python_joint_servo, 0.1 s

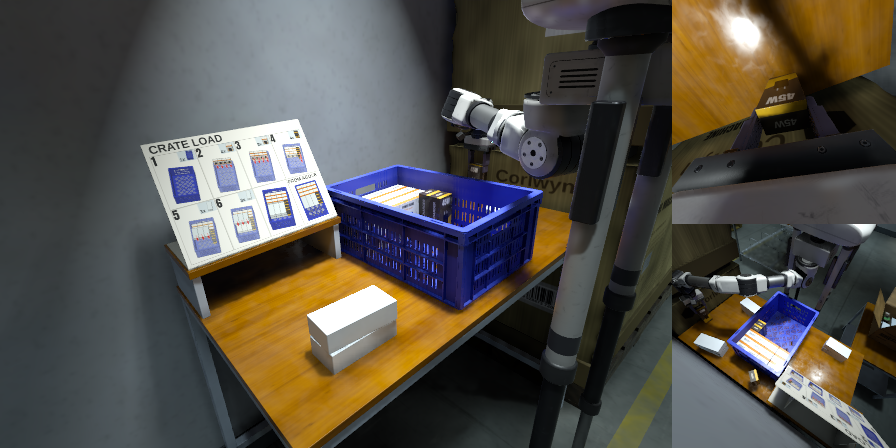R joints 20 101 109 56 70 81 -153, 701 -484 941, 0 0 -100, 99 -16 0, 57. Torso joints 672. Base. Camera -65 770 1327, 75 -54 -39, -61 -79 -9
arm.servo_j([0.351, 1.760, 1.899, 0.974, 1.227, 1.417, -2.675])
arm.gripper.move(0.057)
torso.move(0.672)
base.move(0.000, 0.000, 0.000)

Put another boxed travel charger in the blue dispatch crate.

arm.servo_j([0.328, 1.794, 1.883, 1.012, 1.214, 1.436, -2.688])
arm.gripper.move(0.054)
